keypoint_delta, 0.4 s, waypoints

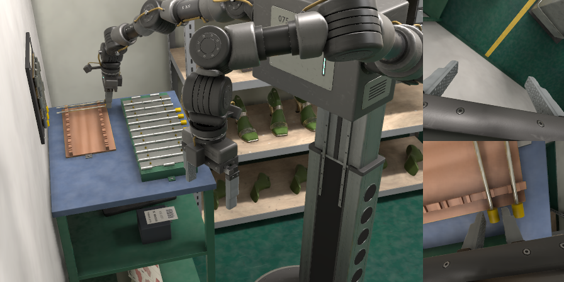R -420 1066 1954, -17 98 -5, -25 0 97, 27. L -17 690 909, 0 100 0, 66 0 -75, 110. Base. Camera 1105, -1 54 84, 100 2 0

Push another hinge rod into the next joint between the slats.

R500508500499501500500501500 L500500500 B500500500
